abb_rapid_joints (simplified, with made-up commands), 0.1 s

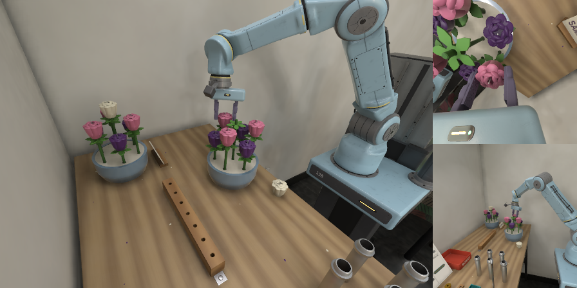R joints 7 33 -37 88 10 81 51, 541 -247 200, 12 15 -98, 79 -61 0, 45. Torso joints 504. Base. Camera 870 260 482, -45 -71 -54, -85 52 3
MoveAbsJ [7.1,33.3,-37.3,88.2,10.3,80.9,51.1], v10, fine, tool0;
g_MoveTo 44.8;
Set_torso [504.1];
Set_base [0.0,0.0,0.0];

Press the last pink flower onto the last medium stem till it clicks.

MoveAbsJ [6.9,33.6,-37.3,88.9,11.0,79.6,51.2], v50, fine, tool0;
g_MoveTo 38.5;
Set_torso [503.1];
Set_base [0.0,0.2,0.0];
